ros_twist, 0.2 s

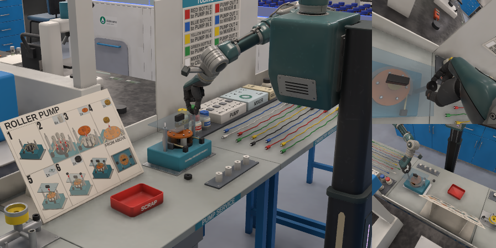R 544 -172 163, -1 -1 -100, 94 -34 -1, 10, tips 16 30 124, 15 65 125, 6 44 66, -10 40 59, -21 40 53. Base. Camera -528 1342 768, 55 -76 -33, -81 -59 0

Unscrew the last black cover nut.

twist: {linear: {x: -0.004, y: 0.001, z: -0.003}, angular: {x: 0.00, y: 0.03, z: 2.00}}
gripper: {position: 0.000}
thumb: {thumb_x: -0.002, thumb_y: 0.016, thumb_z: -0.006}
index: {index_x: 0.002, index_y: -0.017, index_z: -0.005}
middle: {middle_x: 0.000, middle_y: 0.000, middle_z: -0.005}
ring: {ring_x: 0.000, ring_y: 0.000, ring_z: 0.000}
little: {little_x: -0.002, little_y: 0.005, little_z: -0.007}
cmd_vel: {linear: {x: 0.000, y: 0.000}, angular: {z: 0.00}}
